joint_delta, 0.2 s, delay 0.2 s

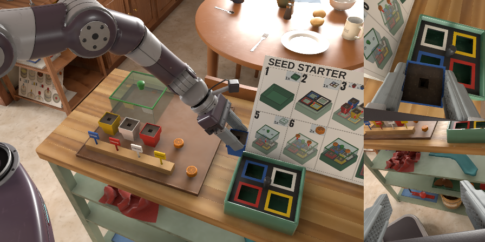R joints 53 48 13 130 65 55 -9, 290 -217 1024, 33 80 -50, 92 -40 -4, 94. L joints 11 38 50 57 -98 -33 -123, 614 173 992, 52 -45 -72, -65 -76 0, 50. Torso joints 833. Base. Camera 284 -286 1609, 25 66 -71, 92 -39 -4

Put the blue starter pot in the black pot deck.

R502500500501499500499500 L440587429447470510563488 B500500500
